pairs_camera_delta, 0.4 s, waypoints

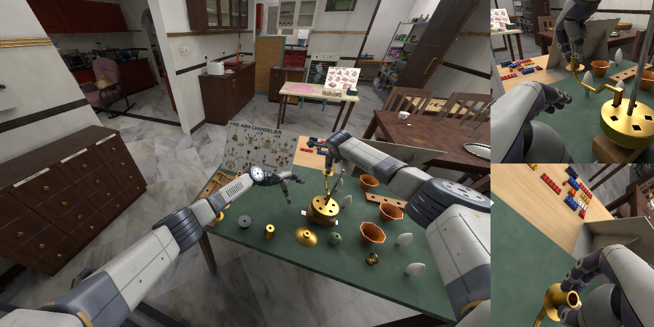R 405 24 794, 13 83 54, 42 -54 73, 16, tips 15 30 124, 24 60 125, 7 62 126, -10 43 56, -22 42 51. L 223 121 724, 63 73 27, -61 68 -41, 96, tips 15 12 123, 21 -106 124, 4 -106 125, -13 -107 122, -28 -104 102. Base. Head 0 40. Camera 1476, 0 -77 -64

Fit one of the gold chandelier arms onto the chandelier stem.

R: position x=+1 y=+1 z=-1 grip=-15 thumb thumb_x=+0 thumb_y=+15 thumb_z=-5 index index_x=-1 index_y=-5 index_z=-2 middle middle_x=-1 middle_y=-11 middle_z=-5 ring ring_x=+0 ring_y=+0 ring_z=+0 little little_x=+1 little_y=-1 little_z=+0 | L: position x=+0 y=+0 z=+0 | base forward=+0 left=+0 turn_left=+0.0
